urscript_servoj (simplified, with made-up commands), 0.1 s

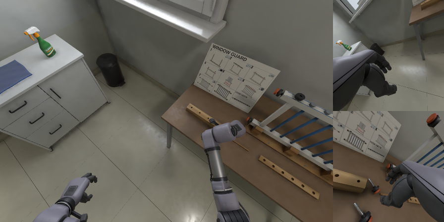R joints 8 0 90 -41 -78 67, 489 -378 114, 6 -12 -99, 42 -90 13, 43, tips 15 18 124, 23 76 125, 5 76 125, -11 40 66, -27 38 60. L joints -38 26 135 12 -56 14, 292 318 120, 1 -2 -100, -100 10 -1, 44, tips 15 -17 124, 23 -76 125, 5 -76 125, -11 -40 66, -27 -38 59. Torso joints 477. Base. Head -6 60. Camera 226 -7 854, 50 -6 -87, -11 -99 0
right: servoj([0.1324, -0.0085, 1.5725, -0.7148, -1.3690, 1.1607])
right: rq_move(140)
right: set_thumb([0.015, 0.018, 0.124])
right: set_index([0.023, 0.076, 0.125])
right: set_middle([0.005, 0.076, 0.125])
right: set_ring([-0.011, 0.040, 0.066])
right: set_little([-0.027, 0.038, 0.060])
left: servoj([-0.6690, 0.4462, 2.3483, 0.2087, -0.9855, 0.2525])
left: rq_move(138)
left: set_thumb([0.015, -0.017, 0.124])
left: set_index([0.023, -0.076, 0.125])
left: set_middle([0.005, -0.076, 0.125])
left: set_ring([-0.011, -0.040, 0.066])
left: set_little([-0.027, -0.038, 0.059])
set_torso([0.477])
set_base([0.000, 0.000, 0.0000])
set_head([-0.1112, 1.0459])

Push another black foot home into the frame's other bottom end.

right: servoj([0.2121, -0.0077, 1.3990, -0.7833, -1.4122, 1.3597])
right: rq_move(139)
right: set_ring([-0.011, 0.039, 0.066])
left: servoj([-0.6689, 0.4476, 2.3483, 0.2100, -0.9858, 0.2534])
left: set_index([0.023, -0.077, 0.125])
set_base([0.000, 0.000, -0.0001])
